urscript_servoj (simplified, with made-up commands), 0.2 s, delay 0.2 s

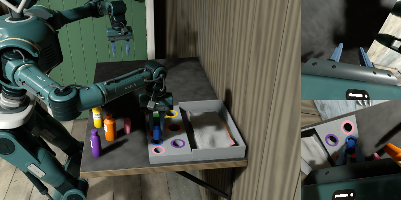R joints 82 56 -79 85 85 -94 -60, 511 -352 922, 0 0 -100, -100 4 0, 24. L joints 92 38 -77 111 -84 102 -14, 407 128 1005, 0 0 -100, -100 -4 0, 49. Torso joints 359. Base. Camera 405 -1355 1608, 7 86 -50, 99 -10 -3
right: servoj([1.4295, 0.9814, -1.3777, 1.4841, 1.4855, -1.6391, -1.0402])
right: rq_move(199)
left: servoj([1.6011, 0.6615, -1.3463, 1.9380, -1.4621, 1.7844, -0.2370])
left: rq_move(142)
set_torso([0.359])
set_base([0.000, 0.000, 0.0000])

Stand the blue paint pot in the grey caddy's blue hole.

right: servoj([1.4131, 0.9814, -1.3792, 1.4781, 1.4803, -1.6192, -1.0461])
right: rq_move(209)
